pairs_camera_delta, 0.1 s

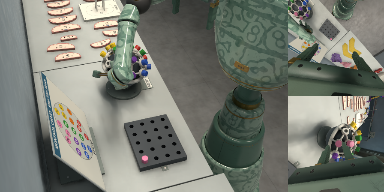R -110 -90 1487, -14 -8 99, -19 -97 -11, 37. L 138 -226 1039, -2 73 69, 74 47 -48, 110. Base. Camera 1959, 2 -73 -69

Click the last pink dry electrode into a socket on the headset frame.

R: position x=+11 y=+31 z=-36 rotation rx=-7.0 ry=-2.2 rz=-1.5 | L: position x=+0 y=+0 z=+0
